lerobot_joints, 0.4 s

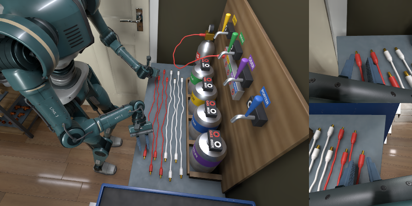R joints 10 15 -48 86 -20 -99 -66, 379 -223 42, 23 -62 -75, -94 -35 0, 28. L joints 5 26 -42 82 -33 -90 -66, 384 365 43, 32 79 -52, 93 -37 0, 28. Torso joints 480. Base. Camera 454 -582 839, -5 63 -78, 99 10 2
{"right_j1.pos": 10.4, "right_j2.pos": 15.4, "right_j3.pos": -48.2, "right_j4.pos": 85.8, "right_j5.pos": -19.7, "right_j6.pos": -99.4, "right_j7.pos": -66.0, "right_grip.pos": 26, "left_j1.pos": 4.5, "left_j2.pos": 25.7, "left_j3.pos": -41.8, "left_j4.pos": 82.5, "left_j5.pos": -32.7, "left_j6.pos": -90.1, "left_j7.pos": -65.9, "left_grip.pos": 26, "t1.pos": 479.7, "forward.pos": 0.0, "left.pos": 0.0, "turn_left.pos": 0.0}

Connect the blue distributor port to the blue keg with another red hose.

{"right_j1.pos": 11.0, "right_j2.pos": 15.4, "right_j3.pos": -48.0, "right_j4.pos": 79.4, "right_j5.pos": -19.3, "right_j6.pos": -93.8, "right_j7.pos": -64.5, "right_grip.pos": 26, "left_j1.pos": 5.5, "left_j2.pos": 25.4, "left_j3.pos": -42.7, "left_j4.pos": 75.4, "left_j5.pos": -33.1, "left_j6.pos": -83.3, "left_j7.pos": -63.3, "left_grip.pos": 26, "t1.pos": 479.7, "forward.pos": 0.2, "left.pos": 0.0, "turn_left.pos": 0.0}
